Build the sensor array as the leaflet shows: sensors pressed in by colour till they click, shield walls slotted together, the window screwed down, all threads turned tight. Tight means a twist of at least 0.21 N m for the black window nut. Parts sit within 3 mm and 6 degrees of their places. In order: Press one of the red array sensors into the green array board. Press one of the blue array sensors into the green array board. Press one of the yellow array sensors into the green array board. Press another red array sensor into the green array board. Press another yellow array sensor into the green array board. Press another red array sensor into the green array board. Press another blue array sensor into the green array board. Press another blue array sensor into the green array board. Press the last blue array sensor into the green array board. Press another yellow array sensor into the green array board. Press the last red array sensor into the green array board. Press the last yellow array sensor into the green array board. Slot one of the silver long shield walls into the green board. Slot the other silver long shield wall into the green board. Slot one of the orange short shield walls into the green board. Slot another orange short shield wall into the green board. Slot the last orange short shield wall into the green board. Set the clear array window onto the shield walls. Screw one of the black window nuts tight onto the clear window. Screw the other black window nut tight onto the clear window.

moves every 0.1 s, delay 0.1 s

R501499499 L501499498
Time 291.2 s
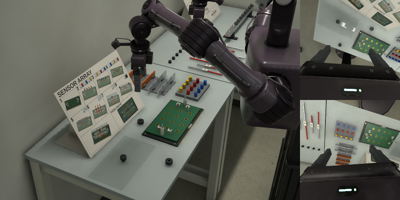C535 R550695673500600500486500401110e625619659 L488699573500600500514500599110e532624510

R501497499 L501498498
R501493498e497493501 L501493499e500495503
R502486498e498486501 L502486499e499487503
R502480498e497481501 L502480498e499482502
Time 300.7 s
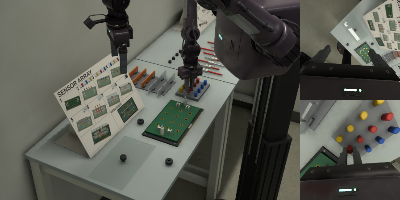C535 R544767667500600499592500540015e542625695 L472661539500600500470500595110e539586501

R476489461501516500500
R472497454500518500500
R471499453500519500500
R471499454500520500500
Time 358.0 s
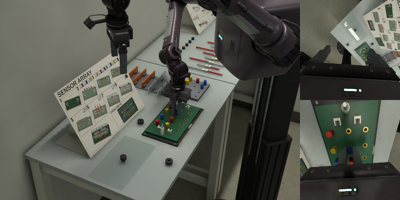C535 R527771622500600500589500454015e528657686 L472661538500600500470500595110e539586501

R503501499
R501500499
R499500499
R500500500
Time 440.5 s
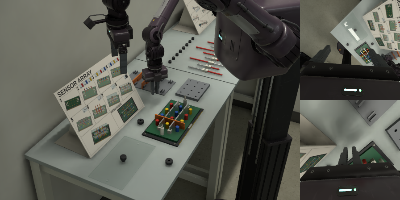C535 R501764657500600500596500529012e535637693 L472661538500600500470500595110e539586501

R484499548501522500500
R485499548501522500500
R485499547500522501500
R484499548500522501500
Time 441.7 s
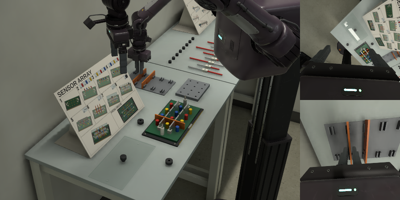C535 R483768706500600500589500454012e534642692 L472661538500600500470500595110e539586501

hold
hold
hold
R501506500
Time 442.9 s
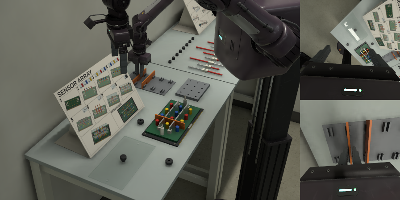C535 R483771706500600500589500454012e532645691 L472661538500600500470500595110e539586501

R501499499
hold
hold
hold
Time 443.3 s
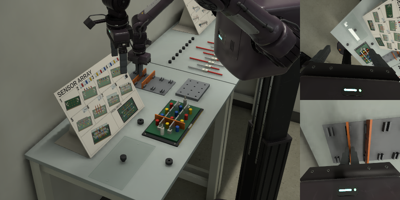C535 R483771706500600500589500454004e532645691 L472661538500600500470500595110e539586501

R502498500
R502493500
R502487499500499500500
R503479495500497500500
R506474488500495500500
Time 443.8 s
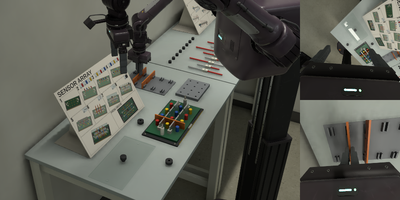C535 R483768706500600500589500455004e534641692 L472661538500600500470500595110e539586501

R513478474500488500500
R519485460500480500500
R522491454500477500500
R522494454500477500500
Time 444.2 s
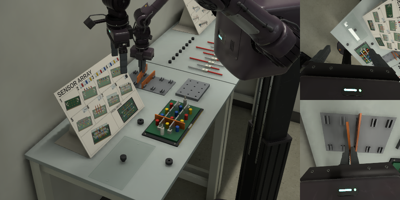C535 R489760693500600501597500476004e538631694 L472661538500600500470500595110e539586501

R522496453499477500500
R522496453499477500500
R522496453500477500500
R522496454500477500500
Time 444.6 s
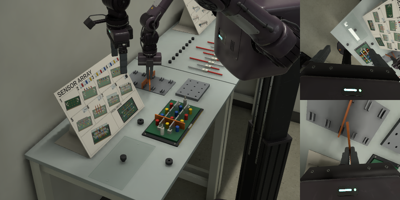C535 R499758672500600500599500512004e539628694 L472661538500600500470500595110e539586501

R523496453500477500500
R522496453500477500500
R522496453500477500500
R522496453499477500500
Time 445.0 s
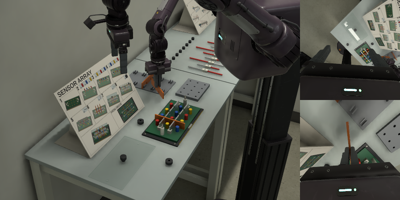C535 R508757652500600500589500546004e537632694 L472661538500600500470500595110e539586501

R522496454500477500500
R523496454500477500500
R522496453500477500500e485532490
R521497454500477500500e481535485
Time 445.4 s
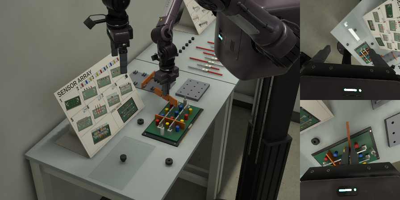C535 R518755632500600500567500574004e533644691 L472661538500600500470500595110e539586501

R517500462500481500500
R515505472500486499500
R509507485500493500500
R504507495500498500500
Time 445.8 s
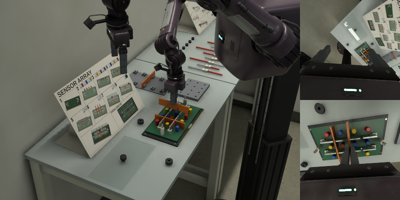C535 R524756617500600500546500589004e527655686 L472661538500600500470500595110e539586501

hold
R501501500
hold
hold
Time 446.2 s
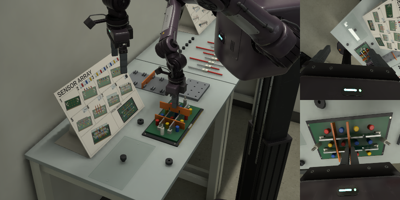C535 R524758617500600500545500589004e527656685 L472661539500600500470500595110e539586501

hold
R501501499
R501502499
R502503500
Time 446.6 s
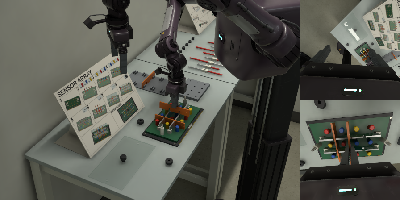C535 R524759616500600500546500589004e527656685 L472661538500600500470500595110e539586501

R502504500
R501505499
R501505499
R501504499
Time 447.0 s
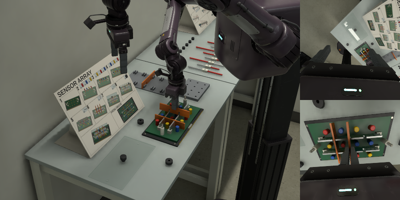C535 R524760617500600500546500589004e527657685 L472661538500600500470500595110e539586501

R502504499
R502504500
R502505500
R501505500
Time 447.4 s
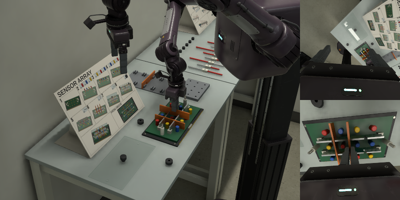C535 R524763617500600500546500589004e527658685 L472661538500600500470500595110e539586501

R501504499
R501504499
R501504499
R501504500
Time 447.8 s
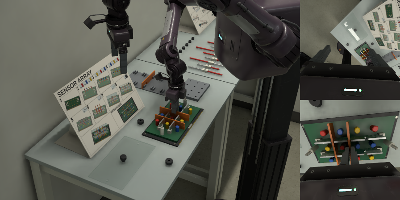C535 R524765617500600500546500589004e527659684 L472661538500600500470500595110e539586501

R501504500
R501504499
R501504499
hold
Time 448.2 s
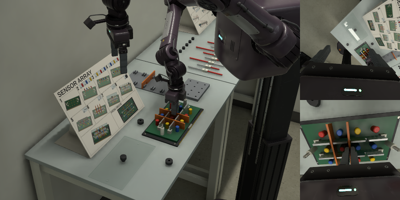C535 R524768616500600500546500589004e527661684 L472661538500600500470500595110e539586501

hold
R502500500
hold
R502500500500500500510
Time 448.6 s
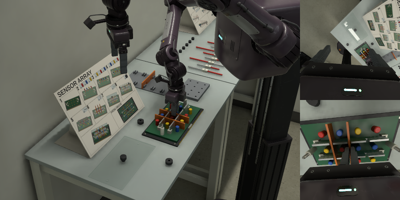C535 R524768617500600500546500589004e527661684 L472661538500600500470500595110e539586501

R501500500500500500508
hold
hold
R501498500
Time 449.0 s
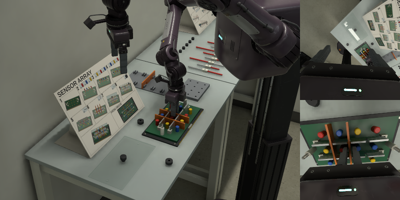C535 R524768617500600500546500589012e527660684 L472661538500600500470500595110e539586501

R500491504500503500500
R497485512500508500500
R491488528500516500500
R486494544500523500500
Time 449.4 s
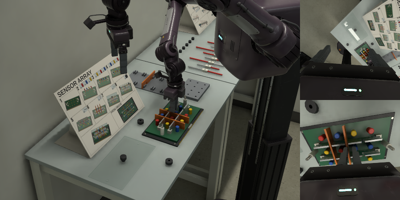C535 R522764623500600500557500582012e530653688 L472661538500600500470500595110e539586501

R484498550500526500500
R483499551500528501500
R483499550500528500500
R483499550500527500500
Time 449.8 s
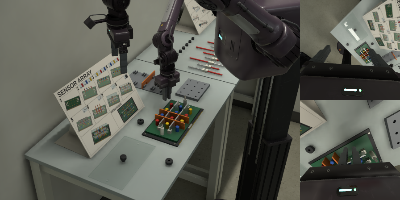C535 R514764646500600500586500552012e536638693 L472661539500600500470500595110e539586501

R484499550500527500500
R484499551501527500500
R483499551501527500500
R483499550500528500500
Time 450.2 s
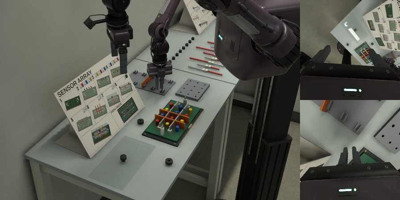C535 R506764668500600500599500513012e538631694 L472661538500600500470500595110e539586501

R484499550500528501500
R484499551500527501500
R484501549500526500500
R486503544500524500500
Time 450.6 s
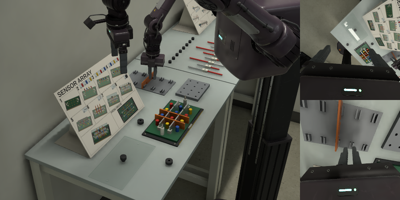C535 R498764691500600500596500471012e539630694 L472661538500600500470500595110e539586501

R490507531501517500500
R495510517501510500500
R499507506
hold
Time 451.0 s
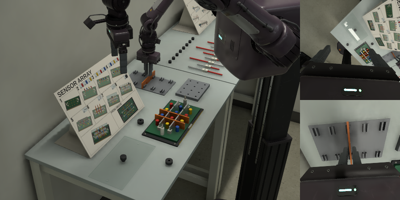C535 R495768700500600500589500454012e537635694 L472661538500600500470500595110e539586501

hold
hold
R501506499
R501512499
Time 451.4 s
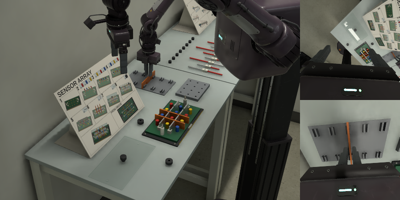C535 R495769700500600500589500454012e537636693 L472661538500600500470500595110e539586501

R501509498
hold
hold
hold
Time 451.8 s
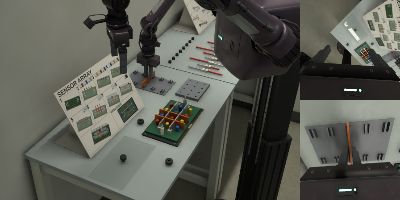C535 R495771700500600500589500455012e536638693 L472661538500600500470500595110e539586501

hold
hold
R501499500500500500488
hold
hold
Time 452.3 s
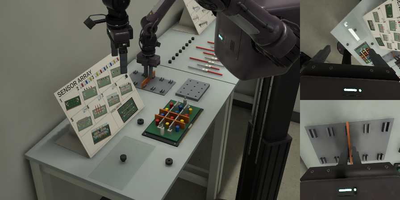C535 R495771700500600500589500455012e536638693 L472661538500600500470500595110e539586501

R502499499
hold
hold
R502496499
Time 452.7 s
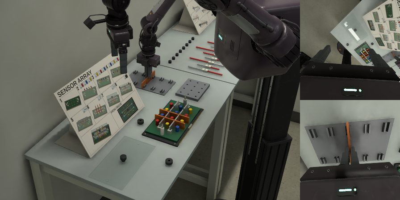C535 R495771700500600500589500455004e536638693 L472661538500600500470500595110e539586501

R501490499
R503482496500498500500
R505474491500495500500
R511474479500488500500
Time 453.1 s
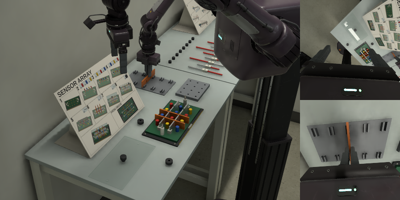C535 R496766699500600500590500457004e538631694 L472661539500600500470500595110e539586501

R518482465500478500500
R523489455500472500500
R524493452500471500500e505494501
R523495452499471500500
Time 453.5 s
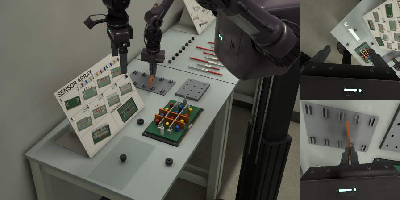C535 R503759683500600501599500489004e541624694 L472661538500600500470500595110e539586501

R523496452499471500500
R524495452500471500500
R524495451500471500500
R525495451500471500500
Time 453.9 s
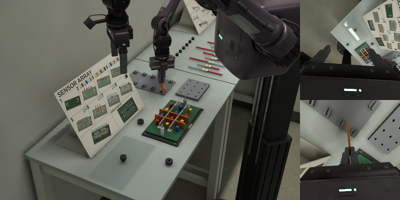C535 R513757662500600500594500534004e540625694 L472661538500600500470500595110e539586501

R524495452499470500500
R524495452499470500500
R524495452500471500500
R522498456500474500500
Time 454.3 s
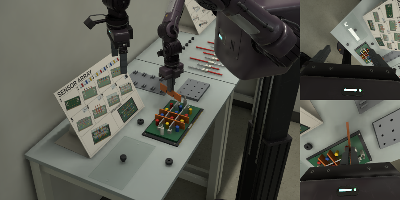C535 R524755641500600500569500572004e537634694 L472661538500600500470500595110e539586501

R518502463500478500500
R513505475500485500500
R506507489
R502506498500499500500
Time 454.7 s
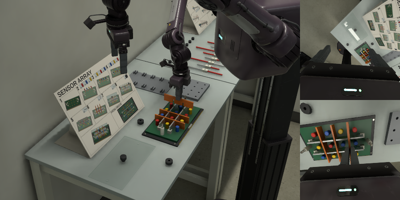C535 R530757627500600500546500589004e534645691 L472661538500600500470500595110e539586501

hold
R502500500
hold
hold
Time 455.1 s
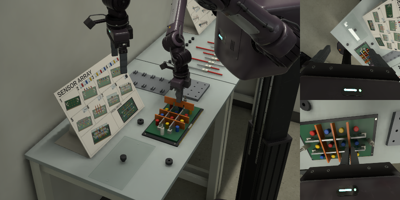C535 R530758627500600500546500589004e534645691 L472661539500600500470500595110e539585501

hold
R501501500
R501503500
R502505499500499500500
R501505499
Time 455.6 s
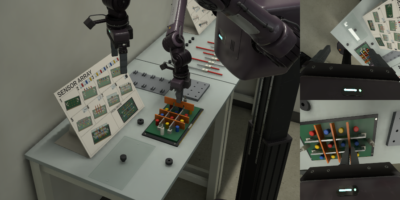C535 R530759627500600500546500589004e534646691 L472661538500600500470500595110e539586501

R501504500
R501504500
R502504499
R502504499
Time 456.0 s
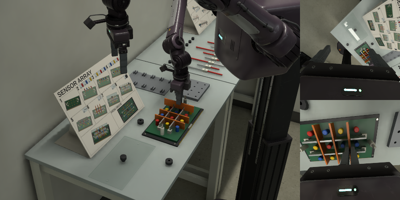C535 R530761627500600500545500589004e534647691 L472661538500600500470500595110e539586501

R501505500
R501505500
R501504499
R501504499
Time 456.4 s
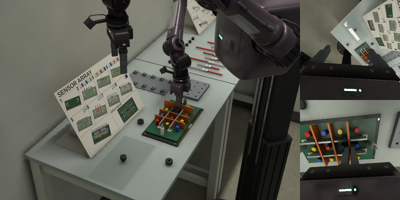C535 R530764627500600500545500589004e533649691 L472661538500600500470500595110e539586501

R502504500
R502504500
R501504499
R501505499
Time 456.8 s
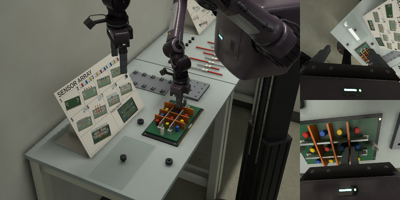C535 R530766627500600500545500589004e533650690 L472661538500600500470500595110e539586501

R501505500
R501503500
hold
hold
